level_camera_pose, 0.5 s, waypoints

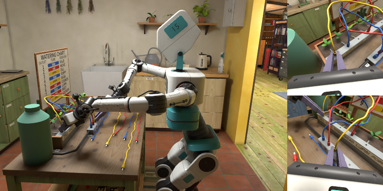R -283 514 1298, -63 62 -47, -60 0 80, 12. L -405 478 1065, -65 62 43, 55 0 83, 12. Base. Camera 570, 0 27 96, 100 -1 0
R429628575437562453440500580012 L399619516435562543555500583012 B500500500

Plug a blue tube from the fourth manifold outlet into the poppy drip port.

R431627576438563454440499580024 L400617515436563543556501583024
